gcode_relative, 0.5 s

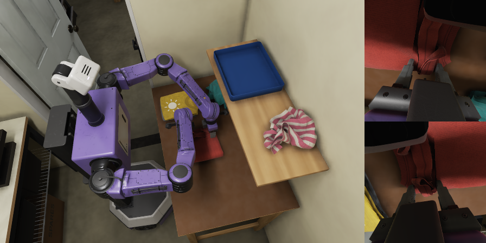R 414 62 32, 5 0 -100, 8 -100 1, 52. L 546 72 32, 4 0 -100, -8 100 0, 52. Base. Camera 404 -574 1223, -1 53 -85, 99 -12 -8

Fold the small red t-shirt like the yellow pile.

T1 G91 G1 X-3.0 Y32.3 Z-0.2
T2 G91 G1 X-2.1 Y33.5 Z-0.9
